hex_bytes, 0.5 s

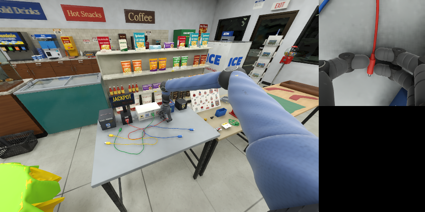R 57 685 782, 0 100 0, -63 0 78, 7, tips 0 -15 156, 15 14 158, -15 14 158. Base. Head -14 33. Camera 686, 0 55 83, 100 0 0

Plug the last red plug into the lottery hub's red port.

800800800800800800E198007EA80980081180C80081F812800800800800800
